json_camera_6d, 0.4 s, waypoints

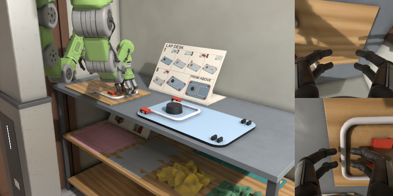R -116 -20 1590, 0 95 32, -70 -23 68, 29, tips 18 -22 130, 18 22 131, -18 22 131, -18 -22 131. L -346 -166 1754, 8 78 62, -71 -39 59, 52, tips 19 34 133, 18 -34 133, -18 -34 133, -18 34 133. Base. Camera 518, 0 -95 -32
{"right": {"position": [-0.116, -0.020, 1.590], "rotation": [-0.718, 0.224, -0.659, -0.696, -0.232, 0.680], "gripper": 0.029, "thumb": [0.018, -0.022, 0.130], "index": [0.018, 0.022, 0.131], "middle": [-0.018, 0.022, 0.131], "ring": [-0.018, -0.022, 0.131]}, "left": {"position": [-0.346, -0.166, 1.754], "rotation": [-0.699, 0.487, -0.524, -0.711, -0.390, 0.586], "gripper": 0.052, "thumb": [0.019, 0.034, 0.133], "index": [0.018, -0.034, 0.133], "middle": [-0.018, -0.034, 0.133], "ring": [-0.018, 0.034, 0.133]}, "base": [0.000, 0.000, 0.000]}

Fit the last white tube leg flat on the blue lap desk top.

{"right": {"position": [-0.116, 0.001, 1.597], "rotation": [-0.724, 0.225, -0.652, -0.690, -0.230, 0.687], "gripper": 0.019, "thumb": [0.018, -0.017, 0.130], "index": [0.018, 0.017, 0.131], "middle": [-0.018, 0.017, 0.131], "ring": [-0.018, -0.017, 0.131]}, "left": {"position": [-0.346, -0.165, 1.755], "rotation": [-0.699, 0.487, -0.524, -0.711, -0.391, 0.585], "gripper": 0.052, "thumb": [0.018, 0.035, 0.133], "index": [0.018, -0.034, 0.133], "middle": [-0.018, -0.034, 0.133], "ring": [-0.018, 0.033, 0.132]}, "base": [0.000, -0.001, 0.000]}
